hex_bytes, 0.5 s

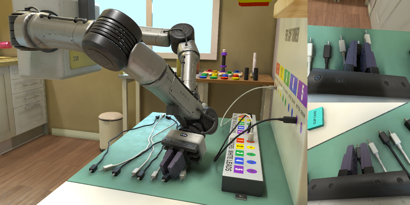R 38 298 624, -52 45 -73, -81 1 58, 11. L 181 300 1107, 38 45 81, 91 0 -42, 11. Base. Camera 323, 0 22 98, 100 -1 0

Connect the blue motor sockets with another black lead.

9F56E46EB9A37FE725FEB9507DF6D78546916D4FFF800800800
